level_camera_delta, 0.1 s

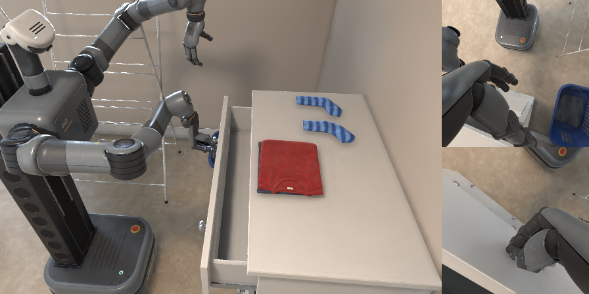R -24 830 918, 88 47 -7, -47 88 3, 0, tips 16 48 120, 24 53 125, 6 51 123, -13 52 121. L -76 579 1204, 44 79 43, 56 -61 56, 90, tips 16 7 124, 28 -100 125, 6 -100 125, -17 -100 121. Camera 931, 0 67 74, 100 1 0

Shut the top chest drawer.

R555500495500500499500t505523487i498479490m500491496r500500500 L502501500500500500499t500500500i500501500m500500500r500500500
